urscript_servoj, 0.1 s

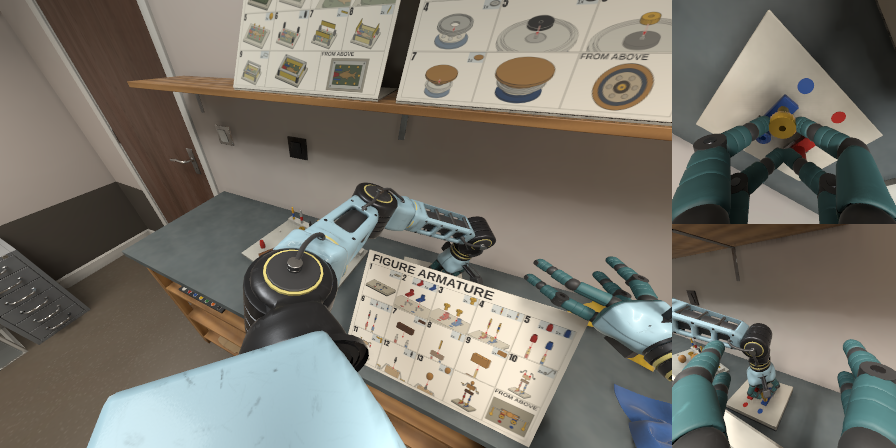R joints 66 9 -70 73 -62 20 -145, 566 206 337, 26 96 -8, 97 -26 0, 112, tips 19 -66 131, 19 66 131, -19 66 131, -19 -66 131. L joints 78 51 -98 65 -102 74 -157, 548 431 68, 1 20 -98, -100 -7 -2, 19, tips 18 16 130, 19 -19 131, -19 -5 130, -19 5 130. Torso joints 804. Base. Head 72 38. Camera 80 85 656, 23 75 -62, 95 -30 0
servoj([1.1552, 0.1577, -1.2223, 1.2781, -1.0742, 0.3557, -2.5362]) # right
rq_move(0) # right
set_thumb([0.019, -0.066, 0.131]) # right
set_index([0.019, 0.066, 0.131]) # right
set_middle([-0.019, 0.066, 0.131]) # right
set_ring([-0.019, -0.066, 0.131]) # right
servoj([1.3572, 0.8872, -1.7165, 1.1398, -1.7770, 1.2835, -2.7402]) # left
rq_move(211) # left
set_thumb([0.018, 0.016, 0.130]) # left
set_index([0.019, -0.019, 0.131]) # left
set_middle([-0.019, -0.005, 0.130]) # left
set_ring([-0.019, 0.005, 0.130]) # left
set_torso([0.804])
set_base([0.000, 0.000, 0.0000])
set_head([1.2645, 0.6685])

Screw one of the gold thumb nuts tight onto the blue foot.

servoj([1.3568, 0.8917, -1.7164, 1.1462, -1.7790, 1.2749, -2.7821]) # left
rq_move(244) # left
set_thumb([0.018, -0.006, 0.120]) # left
set_index([0.019, 0.015, 0.111]) # left
set_middle([-0.019, 0.026, 0.108]) # left
set_ring([-0.019, -0.026, 0.108]) # left
